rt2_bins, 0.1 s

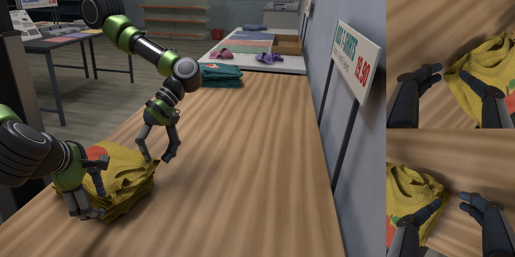R 556 -129 88, 10 33 -94, 53 -82 -23, 32, tips 0 -25 145, 12 24 146, -12 24 146. L 552 79 90, 10 -33 -94, -50 -83 23, 32, tips 0 25 145, 12 -24 146, -12 -25 146. Base. Camera 983 -423 504, -48 75 -45, 84 54 0

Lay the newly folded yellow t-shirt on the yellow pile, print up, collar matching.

0 128 127 132 128 128 128 190 128 128 128 128 128 128 128 128 128 128 129 132 128 128 128 191 128 128 128 128 128 128 128 128 128 128 128 128
